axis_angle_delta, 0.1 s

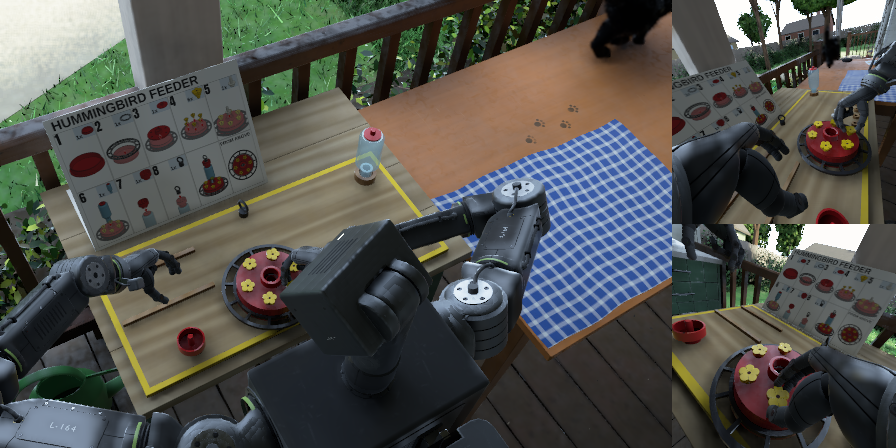R 413 -106 70, -10 40 -91, 97 26 1, 21, tips 13 21 104, 20 54 105, 6 54 105, -9 36 47, -18 35 43. L 470 127 173, -32 -39 -87, -77 64 0, 50, tips 13 -8 104, 20 -71 105, 5 -70 105, -8 -34 55, -18 -33 50. Base. Camera -196 277 1281, 47 -36 -81, -51 -85 8

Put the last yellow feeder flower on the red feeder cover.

right position: 0.0 0.0 -0.3; gripper: 0.6; thumb: 0.1 1.2 -0.3; index: -0.1 -0.6 -0.2; middle: 0.0 -0.6 -0.2; ring: 0.0 0.0 0.0; little: 0.0 0.0 0.0
left position: 0.0 0.0 0.0; gripper: 5.0; thumb: 0.0 0.0 0.0; index: 0.1 0.0 -0.1; middle: 0.0 0.0 0.0; ring: 0.0 0.0 0.0; little: 0.0 0.0 0.0
base: 0.0 0.0 0.0
